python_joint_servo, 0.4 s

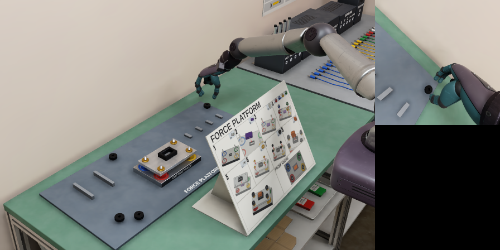R joints 31 83 31 35 -11 34 -37, 787 -208 71, 0 0 -100, 99 17 0, 39, tips 15 20 124, 24 73 125, 6 74 125, -10 40 66, -21 39 60. Torso joints 774. Base. Camera -166 1122 951, 53 -66 -53, -78 -62 1
arm.servo_j([0.534, 1.443, 0.547, 0.614, -0.191, 0.601, -0.639])
arm.gripper.move(0.039)
arm.move_thumb(0.015, 0.020, 0.124)
arm.move_index(0.024, 0.073, 0.125)
arm.move_middle(0.006, 0.074, 0.125)
arm.move_ring(-0.010, 0.040, 0.066)
arm.move_little(-0.021, 0.039, 0.060)
torso.move(0.774)
base.move(0.000, 0.000, 0.000)

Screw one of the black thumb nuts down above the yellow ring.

arm.servo_j([0.528, 1.473, 0.549, 0.594, -0.191, 0.592, -0.650])
arm.move_index(0.024, 0.074, 0.125)
arm.move_ring(-0.011, 0.040, 0.066)
